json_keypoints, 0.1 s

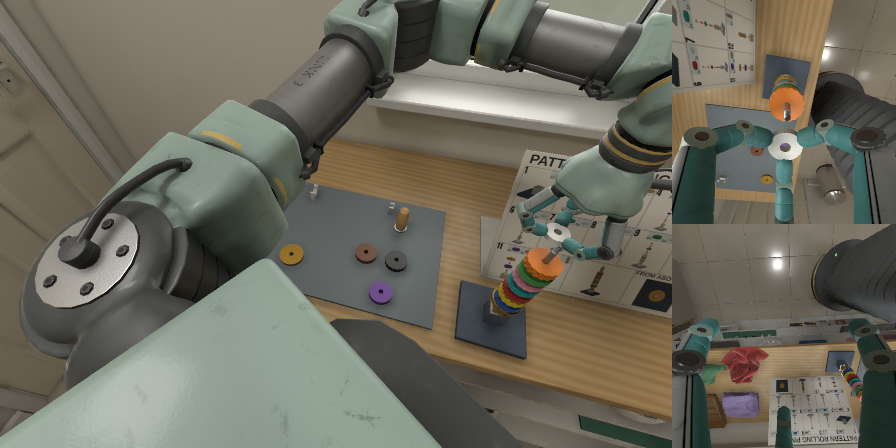R 385 -402 464, 0 0 -100, 0 100 0, 142, tips 0 -82 147, 71 41 147, -71 41 147. L 494 46 308, 0 0 -100, -36 -93 0, 28, tips 0 23 132, 19 -10 132, -18 -10 132. Base. Head 48 52. Camera 76 53 694, 40 45 -79, 74 -67 0
{"right": {"points": [385.5, -402.5, 584.0, 385.3, -483.2, 463.8, 385.5, -321.1, 464.2], "thumb": [0.0, -81.8, 146.7], "index": [70.7, 40.8, 146.7], "middle": [-70.7, 40.8, 146.7]}, "left": {"points": [493.8, 45.5, 427.9, 485.0, 23.8, 307.8, 502.0, 68.3, 308.0], "thumb": [0.0, 23.0, 131.7], "index": [18.7, -10.4, 131.7], "middle": [-18.3, -10.3, 131.7]}, "base": [0.0, 0.0, 0.000], "head": [0.839, 0.916]}

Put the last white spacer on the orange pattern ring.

{"right": {"points": [385.3, -401.6, 584.3, 385.2, -482.5, 464.2, 385.4, -320.4, 464.4]}, "left": {"points": [493.3, 38.1, 427.6, 487.3, 22.9, 307.6, 499.0, 53.6, 307.6], "thumb": [0.0, 18.8, 129.6], "index": [12.9, -7.4, 128.7], "middle": [-13.1, -6.7, 128.6]}, "base": [0.0, -0.2, 0.000]}
